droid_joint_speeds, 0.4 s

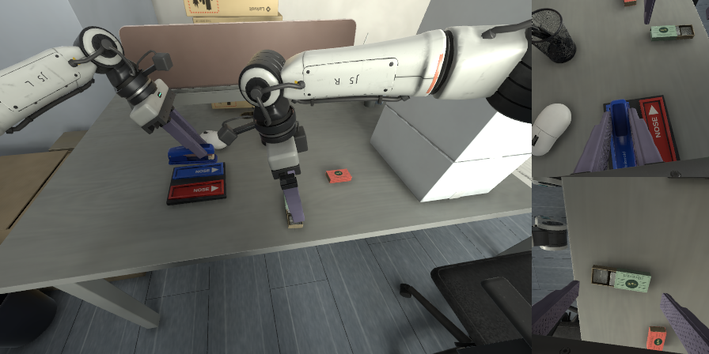R joints 106 13 -105 88 -78 93 -18, 459 -83 67, 0 -25 -97, 100 0 0, 125. L joints 87 35 -78 68 -73 81 -52, 590 141 99, 5 -48 -88, -99 -10 0, 26. Torso joints 215. Base. Head -3 46. Camera 151 -4 435, 70 -4 -72, -5 -100 0

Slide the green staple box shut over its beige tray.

[0.00, -0.03, -0.01, -0.04, 0.00, 0.03, -0.01, 0.02, -0.06, -0.01, -0.02, -0.03, -0.02, -0.05, -0.02, 0.82, 0.000, 0.000, 0.000, 0.000, 0.00, 0.00]
